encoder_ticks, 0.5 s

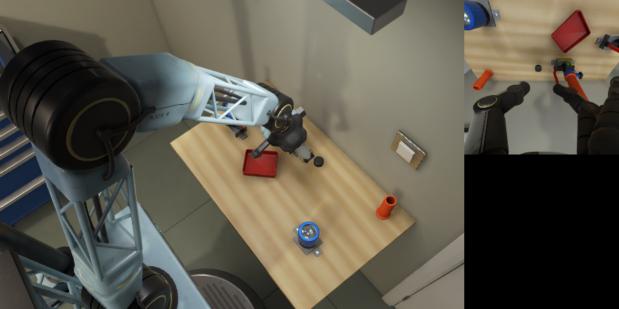R joints -16 14 -5 130 -1 18 -75, 605 100 1080, 31 3 -95, 4 100 5, 45, tips 0 -35 176, 30 125 157, 0 33 178, -30 125 157. Torso joints 574. Camera 239 -302 2019, 20 45 -87, 79 -60 -13
1871,2203,1994,3528,2033,2255,1198,45,0,-35,176,30,125,157,0,33,178,-30,125,157,574

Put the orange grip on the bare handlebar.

2077,2225,2133,3533,2129,2206,936,45,0,-35,176,30,125,157,0,33,178,-30,125,157,574
